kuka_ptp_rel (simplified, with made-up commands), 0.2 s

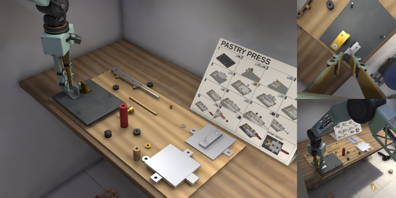R joints -11 56 79 0 45 67, 945 177 70, 1 0 -100, -83 -56 0, 26. Torso joints 153. Base. Camera 382 -864 844, 56 57 -60, 71 -70 0

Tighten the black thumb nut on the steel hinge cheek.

PTP_REL {A1 0.03, A2 0.17, A3 -0.42, A4 0.26, A5 0.52, A6 17.40}
GRIP(0.0)
